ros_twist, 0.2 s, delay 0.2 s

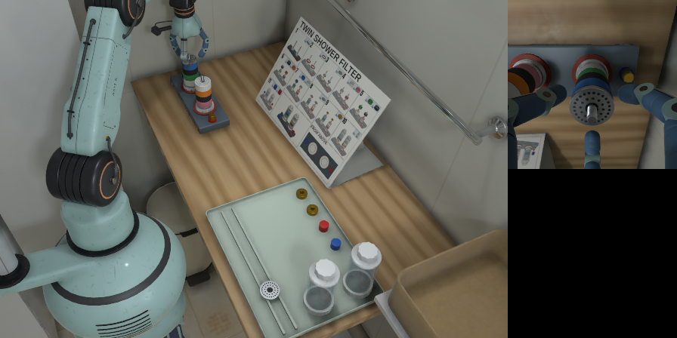R 488 -338 996, 0 0 -100, 92 -40 0, 59, tips 0 -38 146, 32 19 146, -33 19 146. Base. Camera -811 -107 1950, 63 -22 -75, -32 -95 1

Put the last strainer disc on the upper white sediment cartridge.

twist: {linear: {x: -0.135, y: 0.029, z: 0.066}, angular: {x: 0.00, y: -0.01, z: -0.04}}
gripper: {position: 0.060}
thumb: {thumb_x: 0.000, thumb_y: 0.000, thumb_z: 0.000}
index: {index_x: 0.000, index_y: 0.000, index_z: 0.000}
middle: {middle_x: 0.000, middle_y: 0.000, middle_z: 0.000}
cmd_vel: {linear: {x: 0.000, y: 0.000}, angular: {z: 0.00}}
